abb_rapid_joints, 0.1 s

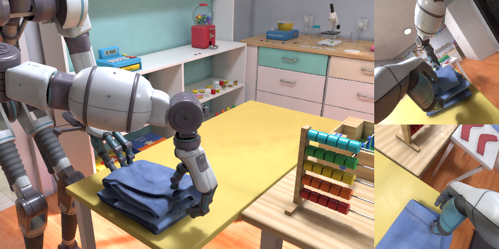R joints 102 16 -92 56 -100 75 -137, 851 -40 84, -55 2 -84, 84 -4 -55, 56, tips 21 20 153, 30 96 155, 5 96 155. L joints 22 14 -42 124 -42 -58 49, 581 -31 85, 58 -3 -82, -82 4 -58, 55, tips 22 -21 153, 30 -96 155, 6 -96 155. Torso joints 459. Base. Camera 1373 -677 635, -58 72 -39, 79 62 -2
T_ROB_R: MoveAbsJ [102.0,16.3,-92.5,55.6,-100.1,75.1,-136.7], vmax, fine, tool0;
T_ROB_R: g_MoveTo 55.8;
T_ROB_R: Set_thumb [21.0,19.8,153.4];
T_ROB_R: Set_index [29.7,96.0,154.9];
T_ROB_R: Set_middle [5.5,95.9,154.7];
T_ROB_L: MoveAbsJ [21.6,13.9,-41.8,123.9,-42.3,-57.9,48.9], vmax, fine, tool0;
T_ROB_L: g_MoveTo 54.9;
T_ROB_L: Set_thumb [21.7,-20.5,152.8];
T_ROB_L: Set_index [29.6,-95.9,154.5];
T_ROB_L: Set_middle [5.8,-95.8,154.6];
Set_torso [458.8];
Set_base [0.0,0.0,0.0];

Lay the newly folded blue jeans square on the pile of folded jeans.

T_ROB_R: MoveAbsJ [102.2,16.5,-92.4,55.9,-100.1,75.3,-136.6], vmax, fine, tool0;
T_ROB_R: g_MoveTo 55.7;
T_ROB_R: Set_thumb [21.1,19.8,153.4];
T_ROB_R: Set_index [29.8,95.9,154.9];
T_ROB_R: Set_middle [5.5,95.7,154.7];
T_ROB_L: MoveAbsJ [21.7,14.0,-41.8,124.3,-41.7,-58.4,48.4], vmax, fine, tool0;
T_ROB_L: g_MoveTo 55.2;
T_ROB_L: Set_thumb [21.8,-20.3,152.8];
T_ROB_L: Set_index [29.6,-95.7,154.0];
T_ROB_L: Set_middle [5.8,-95.7,154.1];
Set_base [0.0,0.2,0.0];
